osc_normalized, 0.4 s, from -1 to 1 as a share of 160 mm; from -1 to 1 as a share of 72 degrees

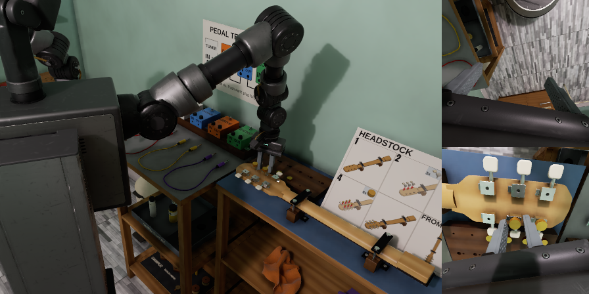R 187 -654 94, 0 1 -100, 71 70 0, 28. L 454 -52 211, 0 0 -100, 0 100 0, 110. Base. Camera -745 -138 829, 79 -30 -53, -33 -94 3

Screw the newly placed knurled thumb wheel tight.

[-0.002, -0.001, 0.000, -0.001, -0.006, 0.614, 0.49, 0.000, 0.000, 0.000, 0.000, 0.000, 0.000, -1.00, 0.000, 0.000, 0.000]
